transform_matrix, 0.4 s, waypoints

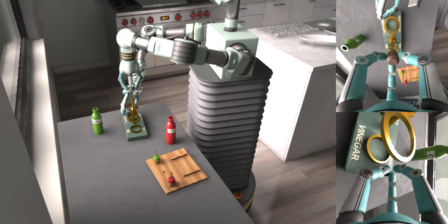R 590 51 42, 43 64 -63, 90 -22 39, 9, tips 0 -12 146, 11 6 147, -11 7 147. L 554 153 231, 0 0 -100, -89 -46 0, 24, tips 0 24 147, 16 -12 145, -13 -8 144. Base. Camera 623 1353 880, -17 -82 -55, -98 20 0
right matrix: -0.112 0.897 0.428 0.590 0.734 -0.216 0.644 0.051 0.670 0.386 -0.634 0.042; gripper: 0.009; thumb: 0.000 -0.012 0.146; index: 0.011 0.006 0.147; middle: -0.011 0.007 0.147
left matrix: 0.455 -0.890 0.000 0.554 -0.890 -0.455 0.003 0.153 -0.003 -0.002 -1.000 0.231; gripper: 0.024; thumb: 0.000 0.024 0.147; index: 0.016 -0.012 0.145; middle: -0.013 -0.008 0.144
base: 0.000 0.000 0.000

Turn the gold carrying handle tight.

right matrix: -0.105 0.897 0.430 0.592 0.742 -0.217 0.634 0.048 0.662 0.385 -0.643 0.035; gripper: 0.013; thumb: 0.000 -0.018 0.149; middle: -0.010 0.007 0.147
left matrix: 0.984 -0.179 -0.003 0.553 -0.179 -0.984 0.002 0.149 -0.003 -0.002 -1.000 0.231; gripper: 0.041; thumb: 0.000 0.030 0.146; index: 0.023 -0.014 0.146; middle: -0.025 -0.015 0.146
